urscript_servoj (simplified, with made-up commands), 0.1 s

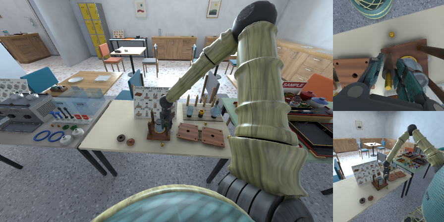R joints 135 33 15 120 -69 -37 -68, 617 -288 137, -1 -1 -100, 87 49 -1, 34. Torso joints 635. Base. Head -27 41. Camera 125 -38 771, 67 -34 -65, -45 -89 0
servoj([2.3482, 0.5776, 0.2660, 2.1023, -1.2047, -0.6471, -1.1870])
rq_move(178)
set_torso([0.635])
set_base([0.000, 0.000, 0.0000])
set_head([-0.4675, 0.7138])

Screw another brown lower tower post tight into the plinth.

servoj([2.3262, 0.6356, 0.3197, 2.1016, -1.2599, -0.7093, -1.6185])
set_base([0.000, 0.000, -0.0001])
